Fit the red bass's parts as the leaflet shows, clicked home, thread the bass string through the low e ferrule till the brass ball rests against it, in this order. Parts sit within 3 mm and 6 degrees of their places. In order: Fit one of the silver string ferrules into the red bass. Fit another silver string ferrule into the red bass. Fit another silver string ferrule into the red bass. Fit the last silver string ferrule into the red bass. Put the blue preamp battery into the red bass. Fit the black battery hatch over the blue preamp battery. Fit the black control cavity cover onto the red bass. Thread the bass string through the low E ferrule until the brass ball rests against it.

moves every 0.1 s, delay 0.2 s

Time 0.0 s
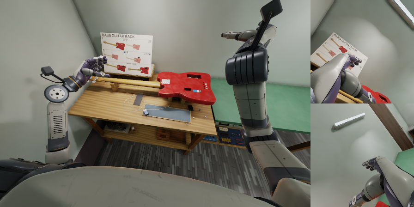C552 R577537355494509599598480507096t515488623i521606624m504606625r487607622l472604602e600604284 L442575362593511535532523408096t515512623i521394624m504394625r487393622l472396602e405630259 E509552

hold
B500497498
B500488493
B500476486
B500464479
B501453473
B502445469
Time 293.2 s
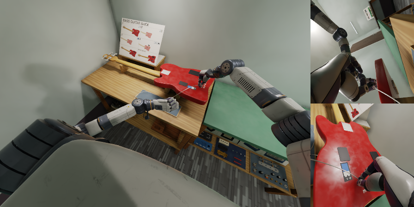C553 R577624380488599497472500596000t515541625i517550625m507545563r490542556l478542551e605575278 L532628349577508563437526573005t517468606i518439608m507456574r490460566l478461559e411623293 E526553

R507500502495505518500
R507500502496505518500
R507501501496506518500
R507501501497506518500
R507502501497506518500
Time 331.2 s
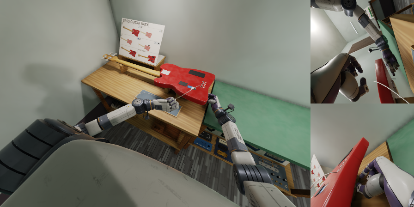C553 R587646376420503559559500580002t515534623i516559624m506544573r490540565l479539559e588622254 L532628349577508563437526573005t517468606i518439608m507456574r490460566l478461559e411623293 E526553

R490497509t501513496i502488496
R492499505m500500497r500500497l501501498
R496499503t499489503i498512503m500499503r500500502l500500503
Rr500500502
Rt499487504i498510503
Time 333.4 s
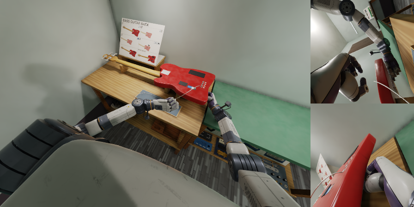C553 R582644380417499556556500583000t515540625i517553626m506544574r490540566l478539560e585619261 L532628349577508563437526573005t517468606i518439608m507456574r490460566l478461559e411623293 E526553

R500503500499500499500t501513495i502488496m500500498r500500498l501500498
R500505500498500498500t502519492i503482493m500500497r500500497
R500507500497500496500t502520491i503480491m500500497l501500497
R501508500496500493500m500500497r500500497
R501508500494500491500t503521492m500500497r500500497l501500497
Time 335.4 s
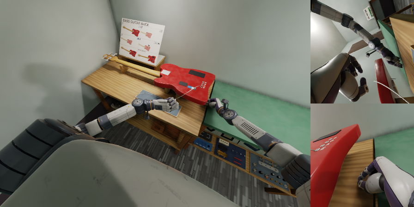C553 R597660368437558552563500577000t514541624i518552626m506544568r490542560l479540555e619596251 L532628349577508563437526573005t517468606i518439608m507456574r490460566l478461559e411623293 E526553

R509500493499500499500t501498499i500503500m500499503r500500502l500500502
Rt500493500i499508501m500499505r500500503l500499503
R500500500t500492500i499510500m500500506l500498503
Ri498507500r500500502l500499502
Rr500500502l500500502
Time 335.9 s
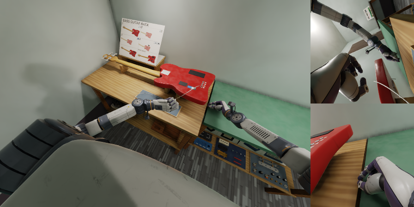C553 R603660363439561550563500578000t514537624i518557626m506543572r490541563l479539557e622593248 L532628349577508563437526573005t517468606i518439608m507456574r490460566l478461559e411623293 E526553

R497498502501500501500t500494500i498505500
R494496504503500504500r500499501
R492494506505500507500t501497501r500499501
R491493507508500510500
R489490509510500512500
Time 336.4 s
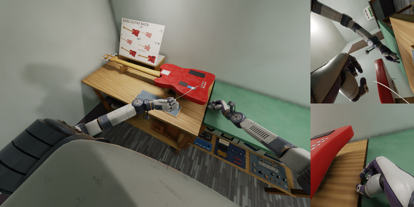C553 R601659364437558551563500578011t514528624i515565626m506544575r490541565l478539559e619599246 L532628349577508563437526573005t517468606i518439608m507456574r490460566l478461559e411623293 E526553

R488490509511500514500
R487488511512500514500
R486489511512500514500
R487489511511501514500
R487490511510501514500
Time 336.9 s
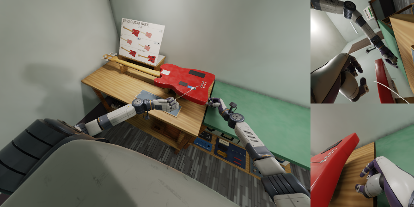C553 R595653369426534558562500578011t515528625i515565626m506544575r490540566l478539560e602619244 L532628349577508563437526573005t517468606i518439608m507456574r490460566l478461559e411623293 E526553

R488491510509500512500
R490493508508500509500
R494495505506500506500
R497498502
hold
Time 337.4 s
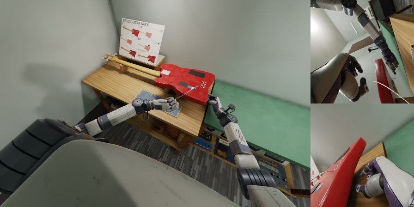C553 R589648374422509562562500578011t515528625i515565626m506544575r490540566l478539560e589624250 L532628349577508563437526573005t517468606i518439608m507456574r490460566l478461559e411623293 E526553

hold
R506503495t500501500i500499500
R512506490500501501500t500503499i500498499
R517508487t500502500i500499500
R516508488501500501500e506500495
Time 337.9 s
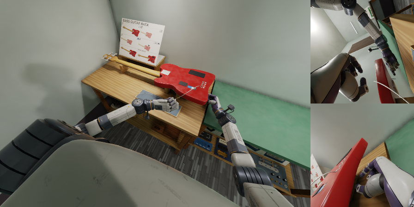C553 R590648373422507562562500578010t515529625i515565626m506544575r490540566l478539560e589624249 L532628349577508563437526573005t517468606i518439608m507456574r490460566l478461559e411623293 E526553

R511505492
hold
hold
hold
R493497506501498501500i500499500
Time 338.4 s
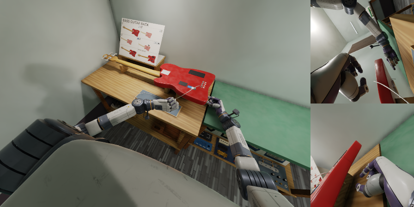C553 R595650369422506563563500578008t515531625i515564626m506544575r490540566l478539560e591624247 L532628349577508563437526573005t517468606i518439608m507456574r490460566l478461559e411623293 E526553

R486494512501497503500
R480492516502496503500
R478492516502495503500
R479492516502495503500
R481492515502496502500
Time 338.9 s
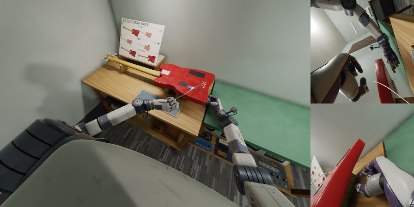C553 R589648374420502559559500580008t515530625i515563626m506544575r490540566l478539560e588622254 L532628349577508563437526573005t517468606i518439608m507456574r490460566l478461559e411623293 E526553

R484494512
R488496509500499501500
R493499504
hold
R500500500
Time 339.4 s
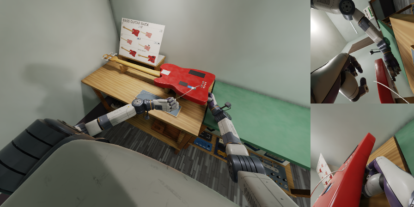C553 R581645380417498555555500583008t515530625i515563626m506544575r490540566l478539560e584619260 L532628349577508563437526573005t517468606i518439608m507456574r490460566l478461559e411623293 E526553

Rt500502500i500499500
Rt500506498i500494498m500500499
Rt500502500i500499500
Rt501507498i501493498r500500499l500501499
Rt501512496i502489496m500500497r500500497l501500497
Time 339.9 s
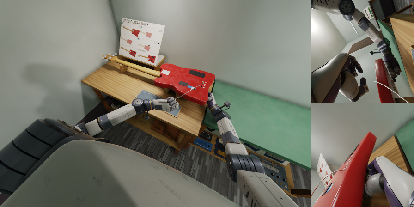C553 R581645380417498555555500583003t515534624i516560625m507544574r490540566l478539560e584619260 L532628349577508563437526573005t517468606i518439608m507456574r490460566l478461559e411623293 E526553

Rt500498500i500502500m500500501r500500501l501500500
Rt499500500i500501500m500499500r500500501
Rt501506498i501495498m500500498r500500498l500501499
Rt501514495i502485495m500500497l500500497
Ri502488496m500500497l501500497
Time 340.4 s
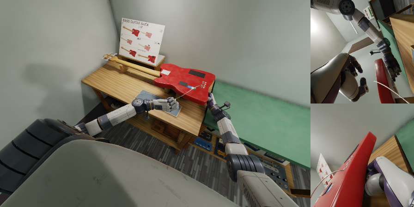C553 R581644380417498555555500583000t515539622i517555623m507543573r490540565l479539559e584619260 L532628349577508563437526573005t517468606i518439608m507456574r490460566l478461559e411623293 E526553

R500500500t500494502i499507502m500500503r500500503l500500503
R500502500500500499500t501502500i500501500m500500502r500500502l500500502
R500504500499500498500t501509497i501494497m500500498r500501499l500501499
R500507500498500496500t501514495i502488495m500500497r500500497
R501509499496500494500m500500497r500500497
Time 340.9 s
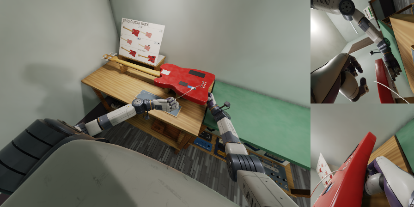C553 R581645380417499555555500583000t517542622i517553623m507544572r490541564l479539558e584619261 L532628349577508563437526573005t517468606i518439608m507456574r490460566l478461559e411623293 E526553

R502511499494500492500m500500497r500500497l500500498
R503512498493501491500m500500497l500500498
R504511499493502491500m500500497r499500497l500501498
R503510498494504492500m500500497l500501498e513502488
R504510497493506490500m500500497r500501497l500501498e517500486
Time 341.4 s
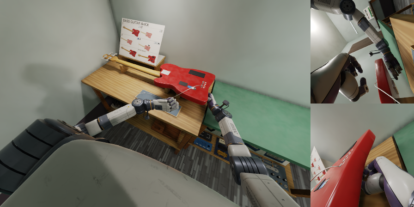C553 R582649380418514555556500583000t517543622i517552623m507544567r490541559l479540554e588620258 L532628349577508563437526573005t517468606i518439608m507456574r490460566l478461559e411623293 E526553

R505513496491506488500m500500497r500501498l500501498e522497485
R508513494490504487500m500501498l500501498e527490489
R510512493490502487500r500501499e532481494
R512511491490501487500e536472498
R514511489491500488500r500502499e538465502
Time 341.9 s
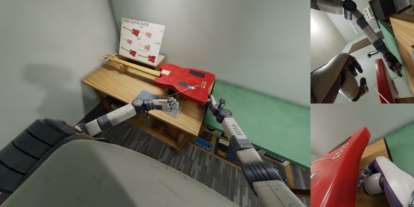C553 R585655377427538558562500578000t517543622i517552623m507545563r490542556l478542551e599616252 L532628349577508563437526573005t517468606i518439608m507456574r490460566l478461559e411623293 E526553

R517509486492500490500e537461503
R520507484492500491500e533460503
R524504482494500493500e527466498
R525502480495499495500
R524502479496499496500
